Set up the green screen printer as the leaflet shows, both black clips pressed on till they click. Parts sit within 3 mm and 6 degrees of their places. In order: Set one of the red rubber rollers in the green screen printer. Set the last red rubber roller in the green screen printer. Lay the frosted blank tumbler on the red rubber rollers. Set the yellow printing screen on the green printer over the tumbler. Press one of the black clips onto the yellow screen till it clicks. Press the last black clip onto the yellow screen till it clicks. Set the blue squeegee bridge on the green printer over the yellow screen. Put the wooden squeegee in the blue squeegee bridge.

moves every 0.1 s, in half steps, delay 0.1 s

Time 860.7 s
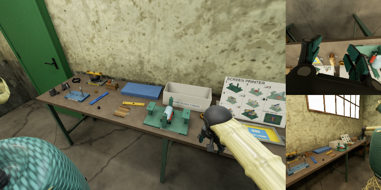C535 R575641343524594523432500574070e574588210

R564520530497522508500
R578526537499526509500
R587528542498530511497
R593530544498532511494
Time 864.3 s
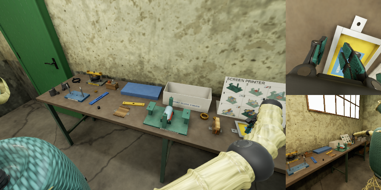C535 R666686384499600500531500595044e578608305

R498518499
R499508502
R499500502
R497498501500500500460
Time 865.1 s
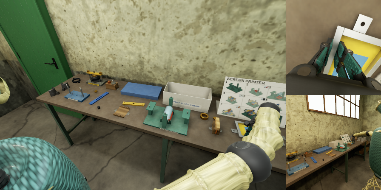C535 R665689384499600500531500595016e578610305

hold
hold
hold
R497478501
R497454501
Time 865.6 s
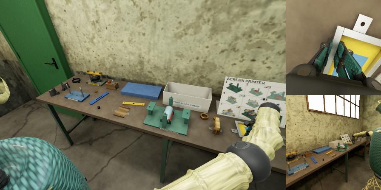C535 R665689384499600500531501595016e578610305

R497424501
R497406501
R494394501
R485396505
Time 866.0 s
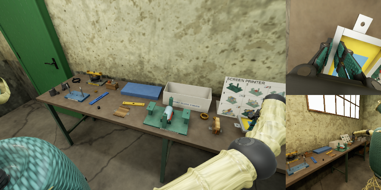C535 R665672384499600500531501595016e577603304

R460408511
R433424517e496422457
R413450523501502498500
R400474528
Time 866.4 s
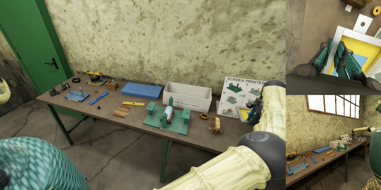C535 R652653388500600500532500595016e576585295

R397488530
R397492530499500502500
R395492529500502500500
R394490531
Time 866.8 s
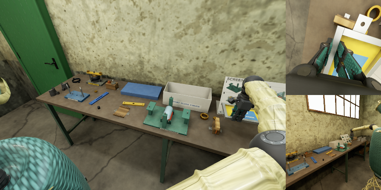C535 R633652394500600499532501595016e575578290

R395488529e489466495
R397492530e486466500
R397492530500502500500
R397492530
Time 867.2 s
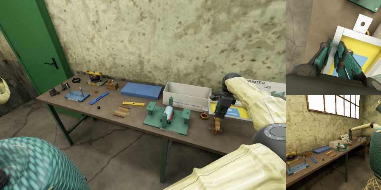C535 R610650400500600499533501594016e573570288

R394490531
R395490529500502500500
R397490530
R397490530
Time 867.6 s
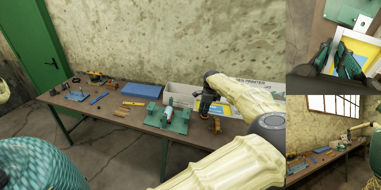C535 R587648407500600499535501594016e569564291

R397492530502502501500e476472527
R397492530e472470530
R398490528
R398490528500500500500
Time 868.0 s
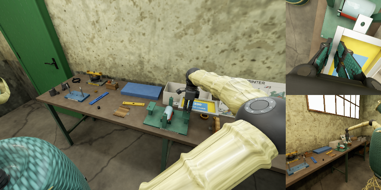C535 R561647414499600499536501593016e562557298

R398490528500502500500
R398490531
R397492530
R400492528500502500500e459476543
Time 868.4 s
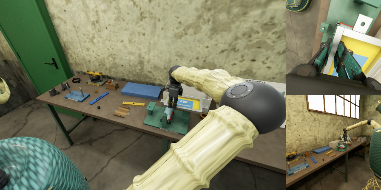C535 R538645421499600499537501593016e555553307

R410504524e462480542
R422516522
R448532515
R474542507
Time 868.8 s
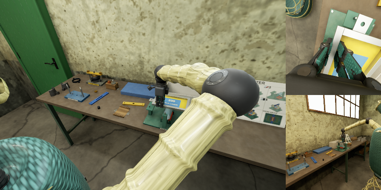C535 R522649426499600498538502593016e549551316

R489536503
R497524501
R500510500
hold
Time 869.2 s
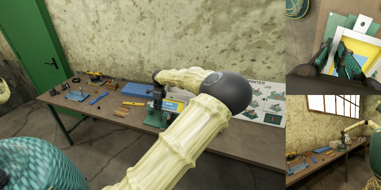C535 R520655426498600499538502593016e549553318

hold
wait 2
R497510501502500497500
R496520500504500498500
R496522500504500498500
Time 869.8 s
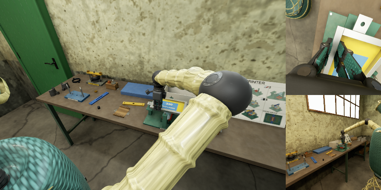C535 R520657426499600500538501593016e549554318

R498520499
R498518499
R498516499
R500516500
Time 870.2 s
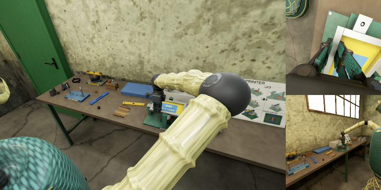C535 R520661426499600501538500593016e550555319

R499512502
R499506502
hold
hold
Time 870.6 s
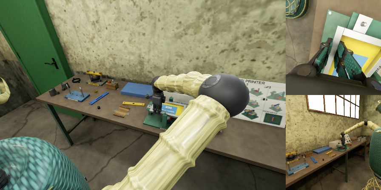C535 R520664426499600501538500593016e550556320

hold
hold
R498500499498500499512
hold
R500500500
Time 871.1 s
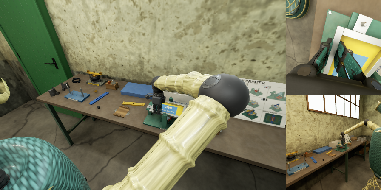C535 R520664426499600500538500593026e550556320

hold
hold
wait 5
R497480501
R493458503500498500500e491480492
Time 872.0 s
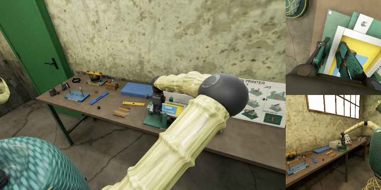C535 R520664426499600500538500593028e550556320

R475442510502492501500e483474497
R452442517500484500503
R429466527500474500500
R412492535500468500503
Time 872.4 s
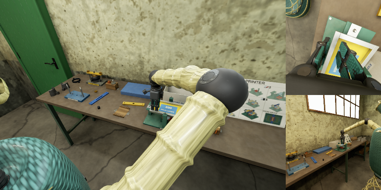C535 R514653428499600501531500595029e546552320

R404508537500466500500
R403514539500464500500
R403516539500464500500e455514561
R404516537500466500500e451514559
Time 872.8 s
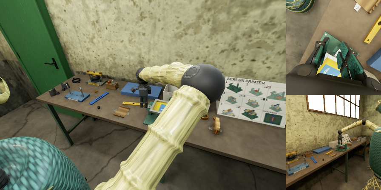C535 R491654437499600500502500600032e536554335

R402516536502466501500e455520557
R404516537502464501504e454522556
R406516538502464501500
R404516537500466500504
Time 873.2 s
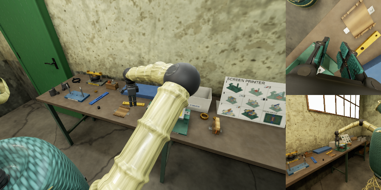C535 R470657446499600500475500597036e525559348

R402514536500466500500
R404514537502466501500
R404516537502466501500e440530552
R405516535502466501503e433528550
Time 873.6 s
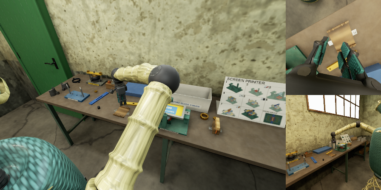C535 R451660453499600500454500589037e516565358

R404516537502466501500e433532548
R404516537502464501500e431536547
R404514537502464501500
R404516537500466500500
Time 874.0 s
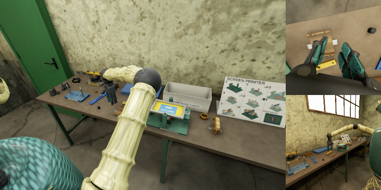C535 R427664462499600500429499570040e496574371

R404516537502466501503
R412516535503468499500
R447508521503480499500e461538521
R482500506e504540512
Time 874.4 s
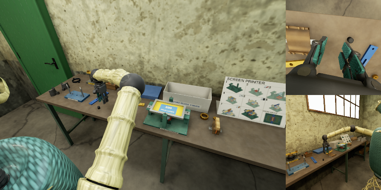C535 R409667469499600500415499553043e483582378

Re525544509
Re525548509
Re524554508
R497500501e519556507
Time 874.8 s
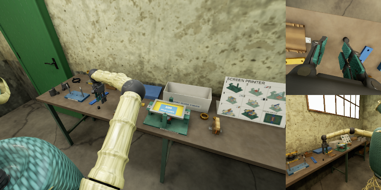C535 R407667470499600500414499550043e486592380

Re515554507
R495502504500498500500e502548508
R465510514500488500500e469538512
R441518522500480500500
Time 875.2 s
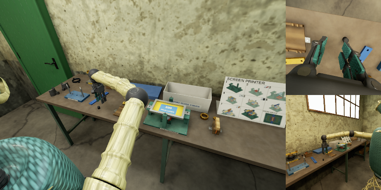C535 R405668471499600500413499549043e486605383

R445530517500482500500
R467538512501488498500
R487534506
R496522502502498501500
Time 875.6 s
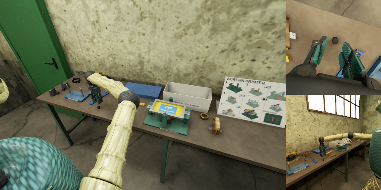C535 R396674474499600500408499539043e477609385

R498510499
hold
R501500498500500500500
R500500500
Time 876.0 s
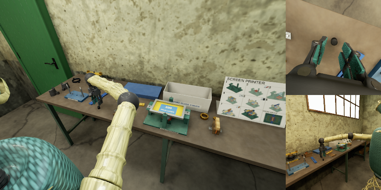C535 R395677474499600501407499538043e477611385

R500504500
R498518496
R494532494498500499500
R494536494
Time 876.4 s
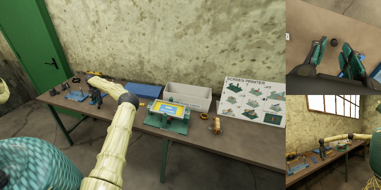C535 R395680474499600500407499538043e477612385

R498534496
R499526497
R500518500
R500510500
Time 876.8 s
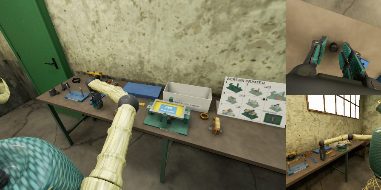C535 R395687473499600500407500538043e476616385

hold
hold
R500498500500500500460
R500500500500500500460
